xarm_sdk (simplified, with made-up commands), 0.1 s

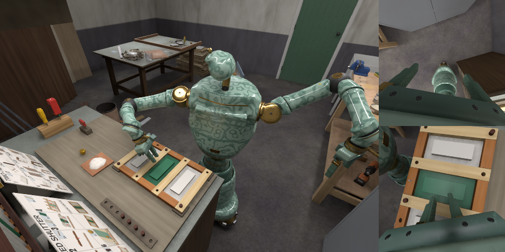R 404 -265 109, -8 44 -90, 99 17 0, 28. L 283 537 218, 0 0 -100, 70 -71 0, 110. Base. Camera 978 119 827, -75 -26 -61, -34 94 1
right.set_servo_cartesian([404.1, -265.4, 109.5, -179.8, -26.3, 99.7])
right.set_gripper_position(220)
left.set_servo_cartesian([282.5, 537.4, 217.6, 179.8, 0.1, 44.6])
left.set_gripper_position(850)
base.move(0.0, 0.0, 0.0)

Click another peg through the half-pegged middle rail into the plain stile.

right.set_servo_cartesian([457.8, -264.5, 109.2, -180.4, -24.8, 82.4])
left.set_servo_cartesian([282.7, 537.6, 217.4, 179.8, 0.1, 44.6])
